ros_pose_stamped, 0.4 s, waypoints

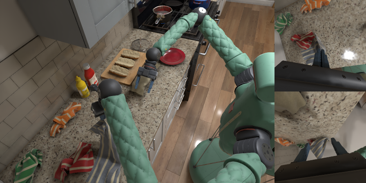R 674 46 569, 10 77 -62, -99 8 -7, 71. L 757 346 686, 35 6 -94, -56 -79 -26, 2. Base. Camera 411 681 1366, 27 -58 -76, -94 -33 -8
right_pose: {position: {x: 0.6737, y: 0.0465, z: 0.5695}, orientation: {x: -0.622, y: 0.652, z: 0.271, w: 0.338}}
right_gripper: {position: 0.0711}
left_pose: {position: {x: 0.7569, y: 0.3459, z: 0.6863}, orientation: {x: -0.933, y: 0.312, z: -0.160, w: 0.084}}
left_gripper: {position: 0.0017}
base: {forward: 0.0000, left: 0.0000, turn_left: 0.000}

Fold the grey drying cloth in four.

right_pose: {position: {x: 0.6736, y: 0.0394, z: 0.5608}, orientation: {x: -0.590, y: 0.647, z: 0.311, w: 0.370}}
left_pose: {position: {x: 0.7488, y: 0.3189, z: 0.7126}, orientation: {x: -0.952, y: 0.198, z: -0.231, w: 0.032}}
left_gripper: {position: 0.0015}
